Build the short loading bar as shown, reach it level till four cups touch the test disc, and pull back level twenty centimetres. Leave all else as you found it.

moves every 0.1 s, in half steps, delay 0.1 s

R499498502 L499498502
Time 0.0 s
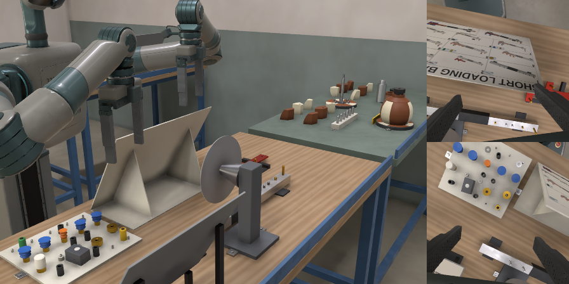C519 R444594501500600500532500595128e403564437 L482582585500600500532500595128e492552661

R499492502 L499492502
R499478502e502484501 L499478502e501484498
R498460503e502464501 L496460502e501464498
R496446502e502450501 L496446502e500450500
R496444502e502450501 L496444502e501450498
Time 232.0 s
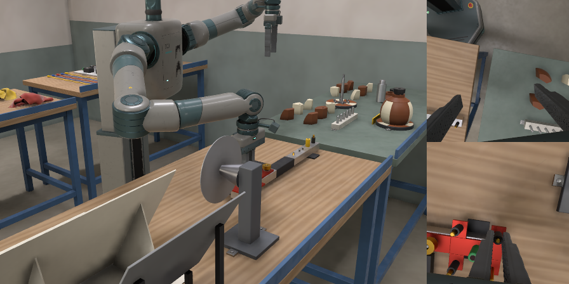C519 R525644556500600500440500420015e444578528 L564569747500600500531500595128e536532822

hold
hold
hold
R497500500499500502520
hold
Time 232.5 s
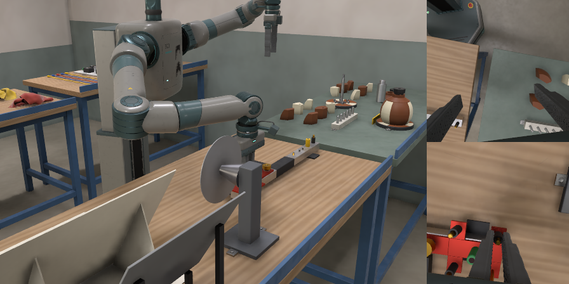C519 R525646556501600500440500420015e444579528 L564569747500600500531500595128e536532822

hold
hold
hold
hold
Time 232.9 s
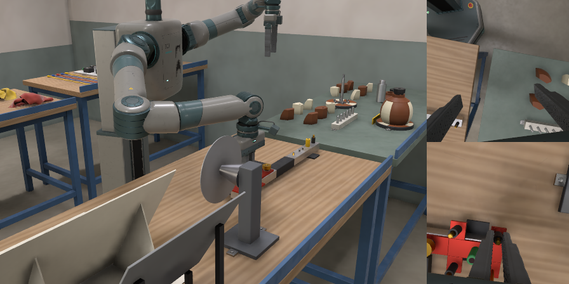C519 R525646556500600499440500420022e444579528 L564569747500600500531500595128e536532822

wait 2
R499494502
R499482502
R500464500
R498442499
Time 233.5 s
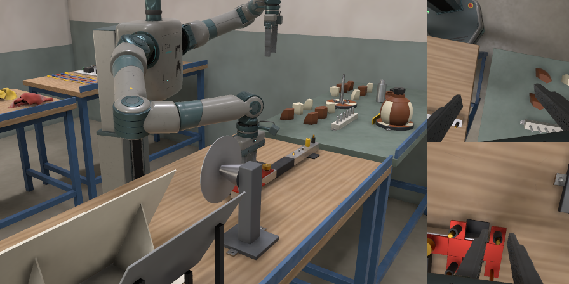C519 R524645557500600500440500420035e444578528 L564569747500600500532500595128e536532822

R490428497500500500490
R456432485
R418446469500498500500
R382468454
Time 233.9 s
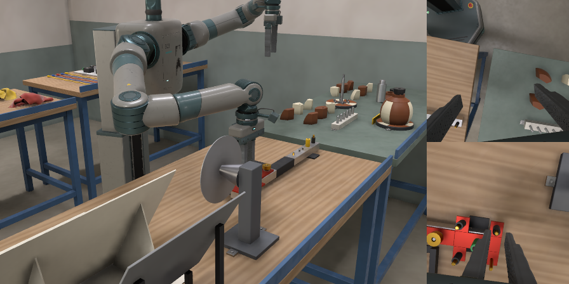C519 R523635556500600499440500420025e443574527 L564569747500600500531500595128e536532822

R364484448502496501500
R357496440502496501500
R358498436502494501500
R363500429
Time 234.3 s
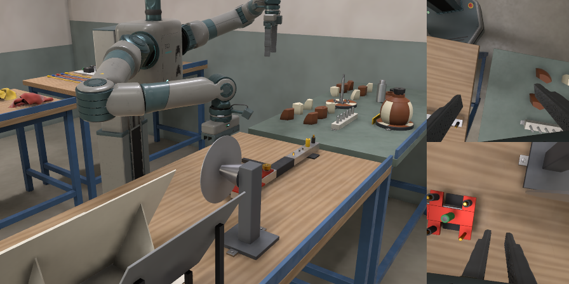C519 R501631547500600499441500419025e419564524 L564569747500600500532500595128e536532822

R366500425502496501500
R370500417500496500500
R372500411500496500500e391414538
R377502405500496500500e407426540
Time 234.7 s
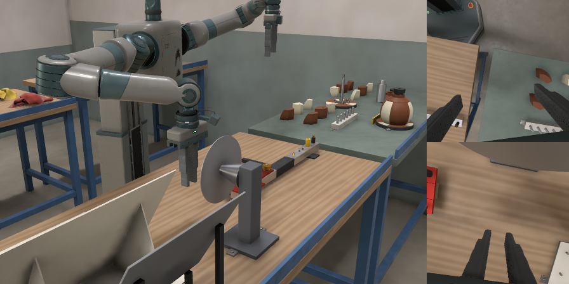C519 R478631534500600500443500418025e395548528 L564569747500600500531500595128e536532821

R383502399500496500500e424442538
R388504393500494500500
R392504391
R391504388499494502500
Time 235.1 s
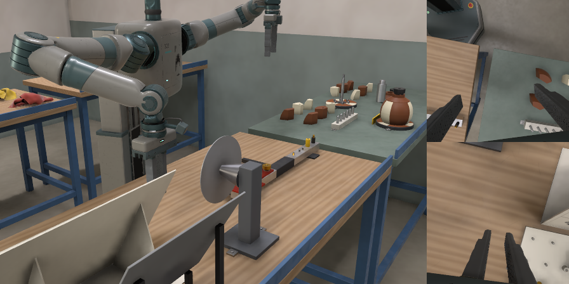C519 R458632517500600500446501416025e380536535 L564569747500600500531500595128e536532821

R391504388
R391504388497496500500
R390504390497496500500e482498511
R393504389498494499500e488508506
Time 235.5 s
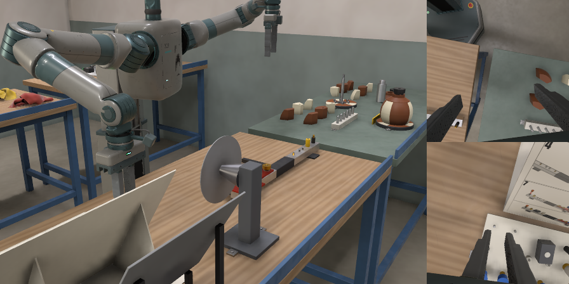C519 R439633498500600501448501415025e374531539 L564569747500600500531500595128e536532821

R393504389e497520498
R393504389499494502500
R397508395
R415526413497496500500
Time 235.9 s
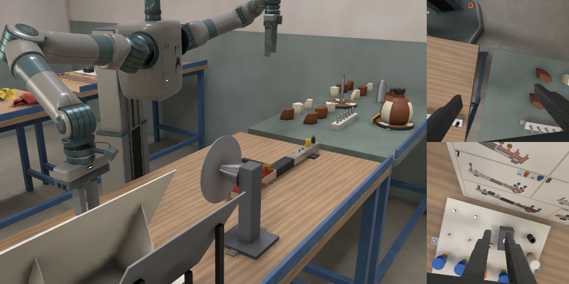C519 R421634478501600501451501413025e373533539 L564569747500600500532500595128e536532821

R436544435
R463548462497498500500
R483540482
R495522496
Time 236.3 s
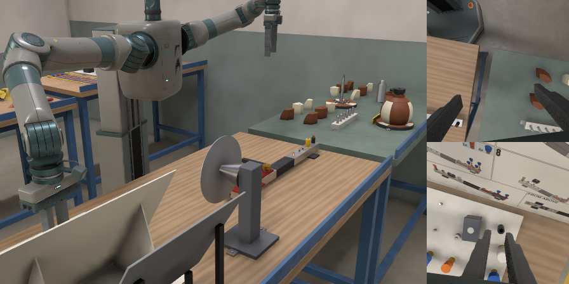C519 R409641465501600501452501412025e377539536 L564569747500600500531500595128e536532821

hold
R498500503
hold
hold
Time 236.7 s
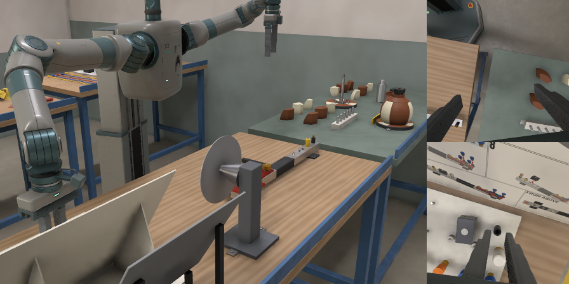C519 R408644464500600500452500412025e378540535 L564569747500600500531500595128e536532821

hold
hold
R502498504
hold
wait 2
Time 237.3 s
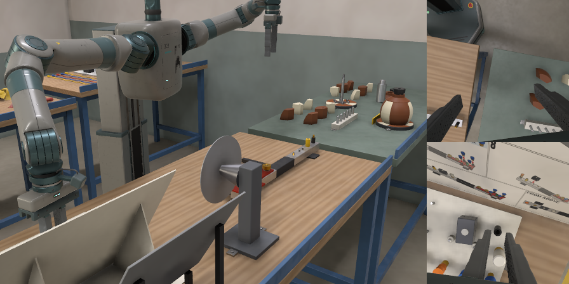C519 R408644464500600500452500412025e378540535 L564569747500600500531500595128e536532821

R499512504
R499526504
R500540503
R499542502
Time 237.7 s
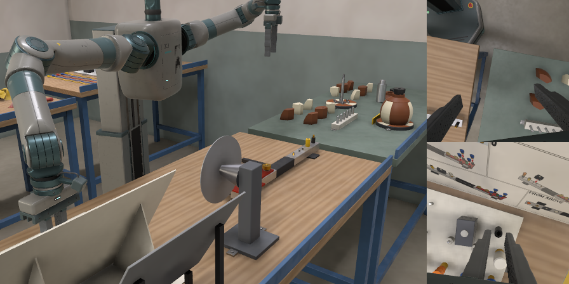C519 R408647465500600500452500412025e379540535 L564569747500600500531500595128e536532821

R499538502
R499528502
R499516502
hold
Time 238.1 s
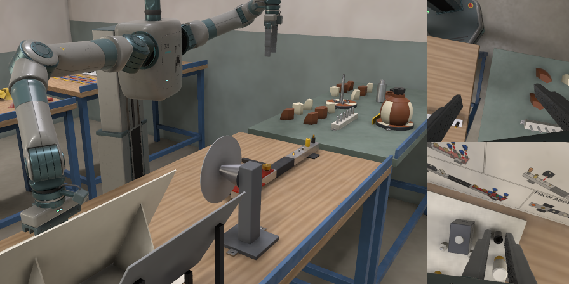C519 R408654465500600500452500412025e381543533 L564569747500600500531500595128e536532821

hold
hold
R499496502500500500475
hold
hold
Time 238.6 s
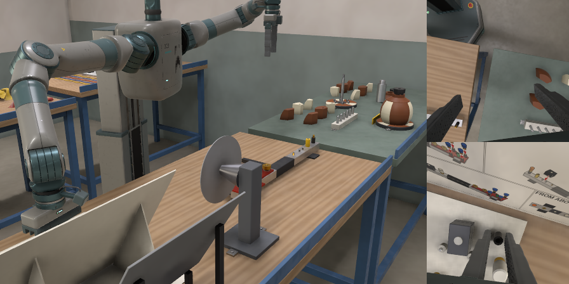C519 R408654465500600500452500412015e382543533 L564569747500600500531500595128e536532821

hold
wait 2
R498480503
R498460503
R498432503
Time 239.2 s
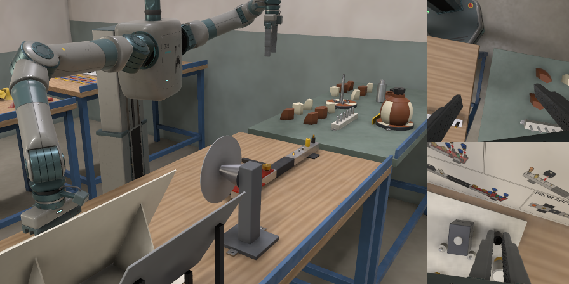C519 R408654464500600500452500412014e382543533 L564569747500600500531500595128e536532821

R502412507e470474517
R517398520
R537398540
R566426572
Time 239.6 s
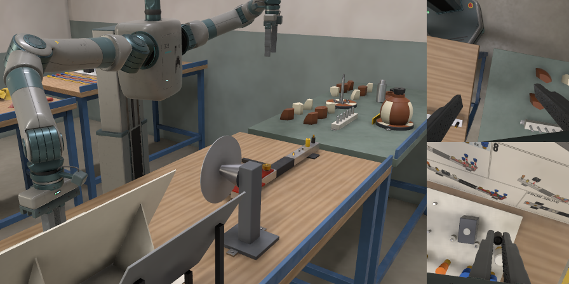C519 R409641465500600500452500412014e376538536 L564569747500600500531500595128e536532821

R589458597
R605482617e490478510
R610490620503498500500e496488505
R611492621e504498498
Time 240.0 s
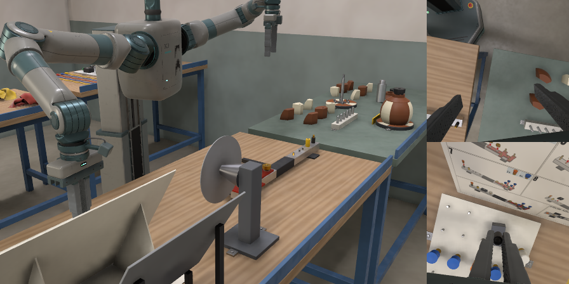C519 R423631479500600499452499412014e372531540 L564569747500600500531500595128e536532821

R611492621e514504491
R611494621e522514484
R611494621
R611494621
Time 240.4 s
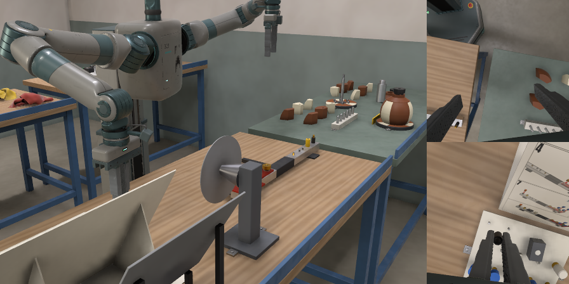C519 R442630500499600500453499412014e374531539 L564569747500600500531500595128e536532821

R611494621
R611494621501498498500
R610494620
R610494620
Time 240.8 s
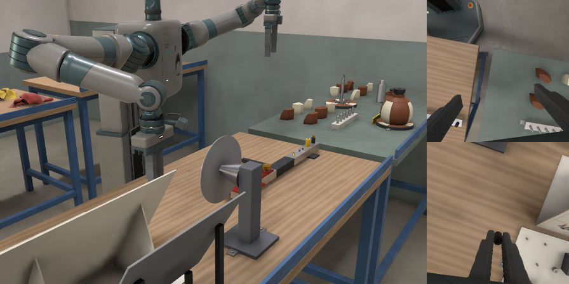C519 R462629520500600500453500412014e382537534 L564569747500600500531500595128e536532821

R610494620
R610492620
R610492620
R610492620
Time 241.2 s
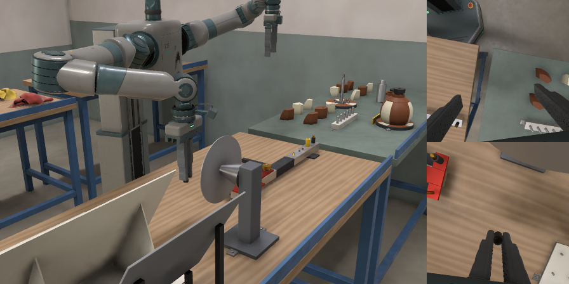C519 R481628541500600500454500411014e398550527 L564569747500600500531500595128e536532821

R608494616e660592490
R598498606e654578501
R583504590500498500500e634560508
R556512565
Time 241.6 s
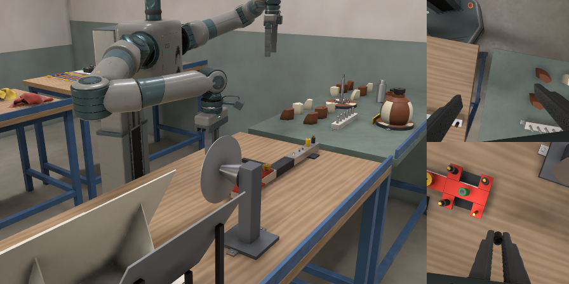C519 R500627560500600500454500411014e423566524 L564569747500600500532500595128e536532821

R531520538
R512516517
hold
R499502502
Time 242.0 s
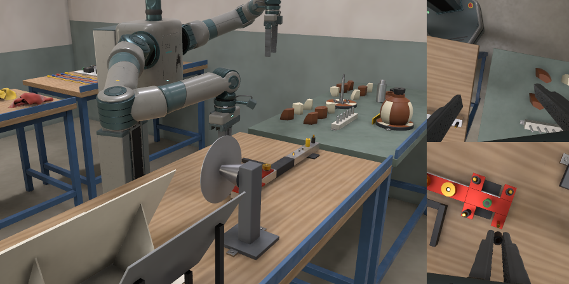C519 R508630569500600500454500411014e435572526 L564569747500600500532500595128e536532822

hold
hold
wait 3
R496498499
hold
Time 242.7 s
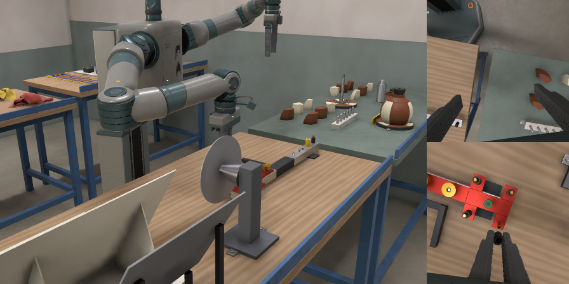C519 R508631569500600500454500411014e435572526 L564569747500600500531500595128e536532822

hold
hold
R505510496
R510522493
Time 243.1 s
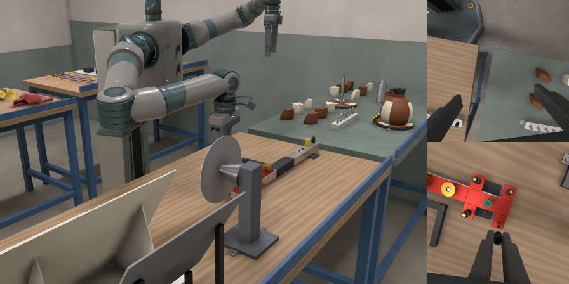C519 R508631569500600500454500411014e435572526 L564569747500600500531500595128e536532821

R510528493
R508528496498500499500
R504524498
R500526500
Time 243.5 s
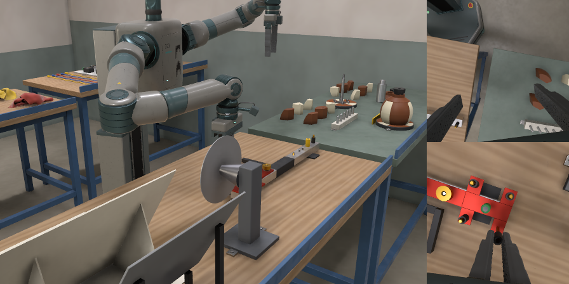C519 R510635568500600500454500411014e436574526 L564569747500600500531500595128e536532821

R497532500
R497540500
R497542500
R497538500
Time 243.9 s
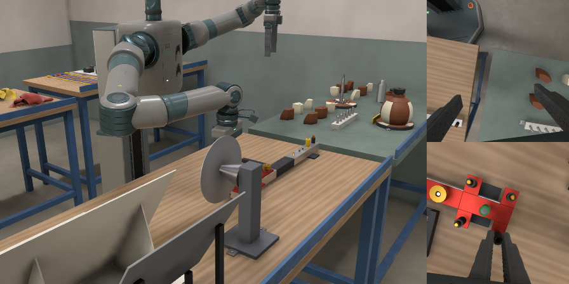C519 R510641568500600500454500411014e435576527 L564569747500600500532500595128e536532822

R497524500
hold
hold
hold
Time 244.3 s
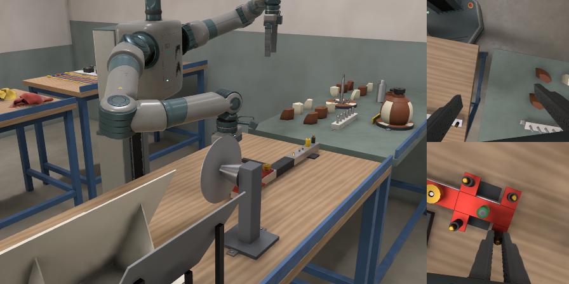C519 R510646568500600500454500411014e435578527 L564569747500600500531500595128e536532822

R499498502500500500521
hold
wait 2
R497496500
R497482500
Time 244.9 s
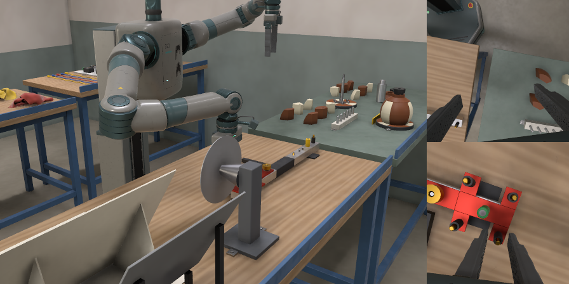C519 R510646568500600500454500411035e435578527 L564569747500600500531500595128e536532821

R498464499
R497440498
R488426493500500500496
R454432475
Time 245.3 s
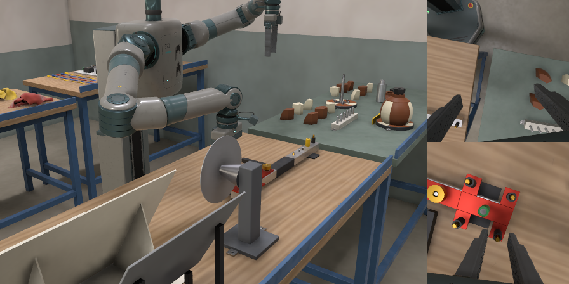C519 R510641568500600500454500411035e435576527 L564569747500600500531500595128e536532821

R416452452
R384478431
R367492420500502500500
R361502418
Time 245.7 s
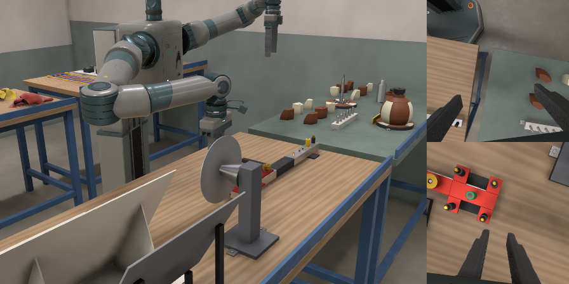C519 R499632561500600499454500411031e421566525 L564569747500600500532500595128e536532822

R361502418
R363502419
R363502419e374388551
R363502417e384396558
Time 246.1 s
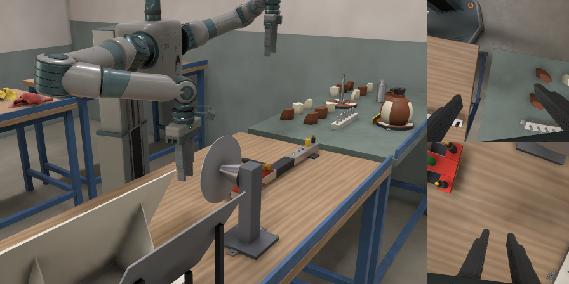C519 R475632547500600500454500411031e394547529 L564569747500600500531500595128e536532821

R363502419
R363502417500502500500
R361504418
R363504417
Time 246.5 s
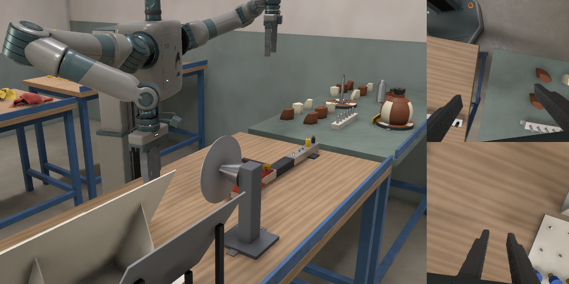C519 R452633532500600500454500411031e375529539 L564569747500600500531500595128e536532821

R361502418e442456554
R361502418e448470549
R361502418e452482544
R363504419e460490537
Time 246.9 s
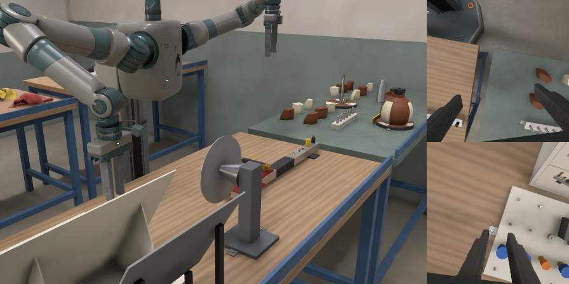C519 R428634518501600500453500412031e364520549 L564569747500600500531500595128e536532821

R367508420e467502528
R388524433
R413542449499502502500
R447548470
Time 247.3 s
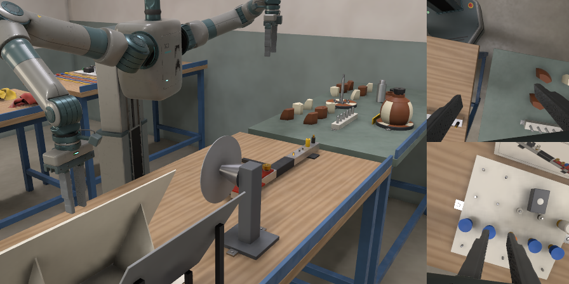C519 R405636504501600500453501412031e357519555 L564569747500600500531500595128e536532821

R475542486
R492524497
hold
R498500503
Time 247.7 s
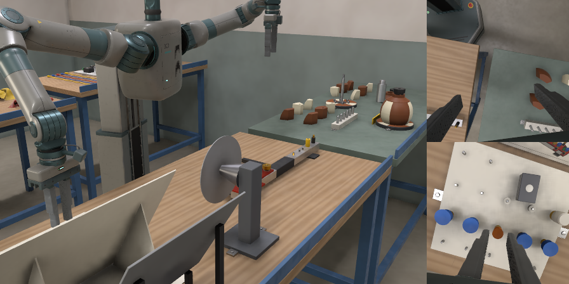C519 R399644500500600500452500412031e358523553 L564569747500600500531500595128e537532821

hold
hold
hold
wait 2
R500498503
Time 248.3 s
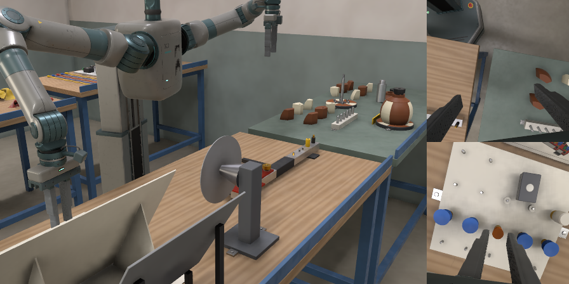C519 R399644500500600500452500412031e358523552 L564569747500600500531500595128e537532821

hold
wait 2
R499512502
R497526500
R498538499
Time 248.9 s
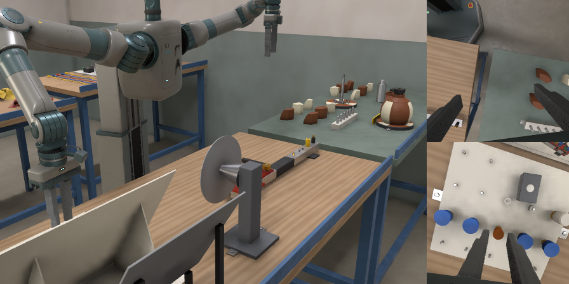C519 R399644500500600500452500412031e358523552 L564569747500600500531500595128e536532821

R500540500
R500534500
R499526502
R498514503e501514496
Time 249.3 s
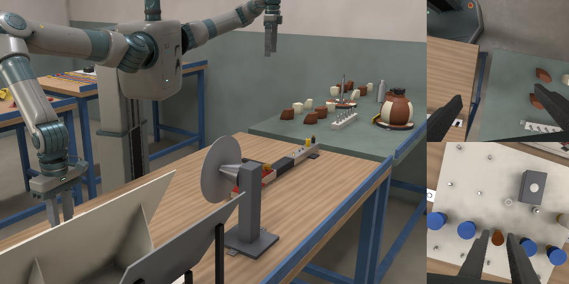C519 R399651500500600500452500412031e361526549 L564569747500600500531500595128e536532821

hold
hold
R499498502
hold
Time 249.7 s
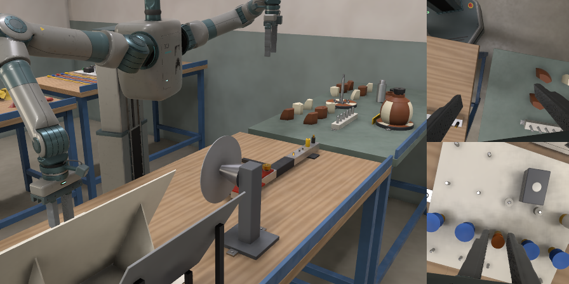C519 R399653500500600500452500412031e361528549 L564569747500600500531500595128e536532821

R500498500500498500468
R499498502
hold
hold
